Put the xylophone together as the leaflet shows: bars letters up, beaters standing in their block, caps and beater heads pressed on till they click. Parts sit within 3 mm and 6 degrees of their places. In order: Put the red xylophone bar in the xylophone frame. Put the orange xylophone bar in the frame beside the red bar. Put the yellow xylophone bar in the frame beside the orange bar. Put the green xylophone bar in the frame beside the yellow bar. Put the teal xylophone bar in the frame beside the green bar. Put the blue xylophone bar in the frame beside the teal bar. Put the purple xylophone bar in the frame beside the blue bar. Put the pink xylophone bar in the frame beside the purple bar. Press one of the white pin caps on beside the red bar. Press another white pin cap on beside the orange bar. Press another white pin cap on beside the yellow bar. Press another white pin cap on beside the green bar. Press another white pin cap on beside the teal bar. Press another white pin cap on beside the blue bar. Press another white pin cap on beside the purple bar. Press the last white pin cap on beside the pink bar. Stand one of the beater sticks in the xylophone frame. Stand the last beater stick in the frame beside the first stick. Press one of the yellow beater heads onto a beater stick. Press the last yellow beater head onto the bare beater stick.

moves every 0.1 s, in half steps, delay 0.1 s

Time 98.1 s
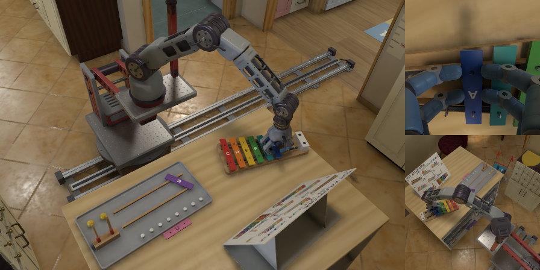C548 R576792490500600500403500476024t518479630i518519630m482519630r482480631e507680532

hold
R498496500
R490472497500498500500m500501500
R473450490500494500500m500501500
R437460475500486500500
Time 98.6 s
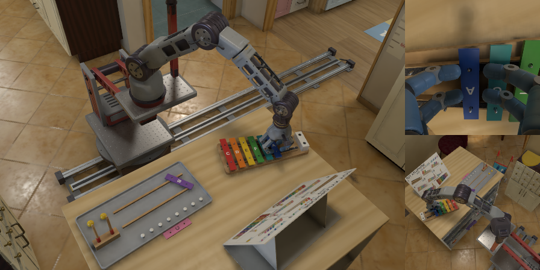C548 R572785489501600500404501473026t518479630i518521630m482521630r482479631e504677533

R400486460500480500500
R383498454500474500500
R381500455500468502500
R381500455500466502500
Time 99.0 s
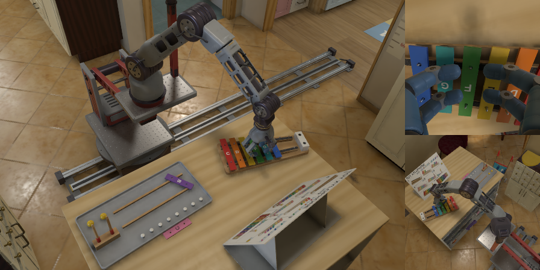C548 R550785480501600500410501456026t518479630i518521630m482521630r482479631e491668530

R381500453500464502500
R381500453500462502500
R381500455500462502500
R383500454500464502500
